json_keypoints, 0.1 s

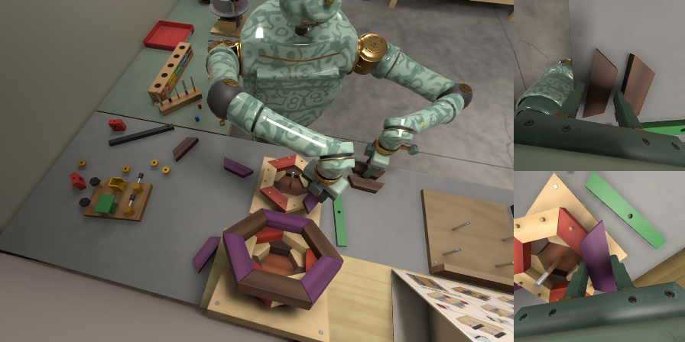R 551 28 118, -1 0 -100, 72 70 -1, 37. L 419 255 35, 0 -1 -100, 90 -43 0, 49. Base. Camera 852 -160 790, -50 2 -87, 4 100 -1
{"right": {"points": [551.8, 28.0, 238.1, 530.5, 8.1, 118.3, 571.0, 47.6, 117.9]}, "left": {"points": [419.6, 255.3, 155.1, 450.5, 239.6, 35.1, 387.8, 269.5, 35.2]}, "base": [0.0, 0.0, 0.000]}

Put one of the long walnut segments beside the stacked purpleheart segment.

{"right": {"points": [551.4, 27.1, 232.5, 533.6, 10.7, 112.7, 567.1, 43.3, 112.4]}, "left": {"points": [418.9, 255.5, 143.5, 450.0, 239.7, 23.6, 387.3, 269.6, 23.5]}, "base": [0.0, 0.1, 0.000]}
